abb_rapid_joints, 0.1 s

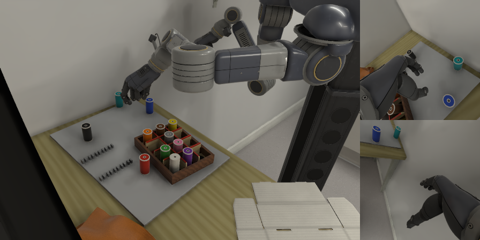R joints 95 9 -55 137 31 -108 -20, 324 -316 112, 0 0 -100, 100 0 0, 96, tips 15 -12 123, 21 106 124, 4 106 125, -13 107 122, -28 104 102. L joints 13 88 -100 88 50 -83 116, 550 15 111, 9 -18 -98, -86 -52 1, 40, tips 15 -19 124, 24 -74 126, 7 -74 125, -10 -40 66, -21 -40 59. Torso joints 570. Base. Camera 384 872 627, 1 -82 -57, -100 -5 5
T_ROB_R: MoveAbsJ [95.1,9.3,-54.5,136.8,31.4,-107.8,-19.8], vmax, fine, tool0;
T_ROB_R: g_MoveTo 96.0;
T_ROB_R: Set_thumb [14.9,-12.0,123.1];
T_ROB_R: Set_index [21.1,105.6,124.2];
T_ROB_R: Set_middle [3.9,106.3,125.3];
T_ROB_R: Set_ring [-12.6,106.7,121.6];
T_ROB_R: Set_little [-28.2,104.3,102.2];
T_ROB_L: MoveAbsJ [13.0,88.5,-100.2,88.1,50.4,-82.8,116.5], vmax, fine, tool0;
T_ROB_L: g_MoveTo 39.7;
T_ROB_L: Set_thumb [15.0,-19.5,124.1];
T_ROB_L: Set_index [23.5,-74.3,125.5];
T_ROB_L: Set_middle [6.7,-74.1,125.4];
T_ROB_L: Set_ring [-10.0,-40.2,65.6];
T_ROB_L: Set_little [-21.2,-39.6,59.0];
Set_torso [569.9];
Set_base [0.0,0.0,0.0];

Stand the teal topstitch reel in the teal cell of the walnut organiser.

T_ROB_L: MoveAbsJ [7.1,86.5,-98.5,77.7,48.6,-77.4,112.7], vmax, fine, tool0;
T_ROB_L: g_MoveTo 40.0;
T_ROB_L: Set_thumb [14.7,-19.4,124.1];
T_ROB_L: Set_index [23.5,-74.6,125.5];
T_ROB_L: Set_middle [6.7,-74.0,125.5];
T_ROB_L: Set_ring [-10.0,-40.2,66.1];
T_ROB_L: Set_little [-21.1,-39.1,59.5];
Set_base [-0.3,0.0,0.0];
